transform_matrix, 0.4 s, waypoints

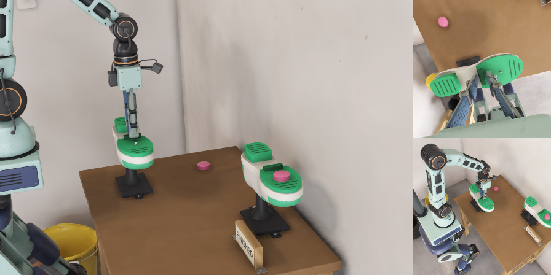R 357 14 210, 0 0 -100, 0 -100 0, 26. Camera 81 -1742 876, 25 89 -37, 96 -28 -5
matrix: 1.000 0.000 -0.004 0.357 0.000 -1.000 0.001 0.014 -0.004 -0.001 -1.000 0.210; gripper: 0.026

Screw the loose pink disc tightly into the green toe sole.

matrix: 0.950 0.311 -0.006 0.417 0.311 -0.950 -0.007 0.045 -0.008 0.005 -1.000 0.216; gripper: 0.036
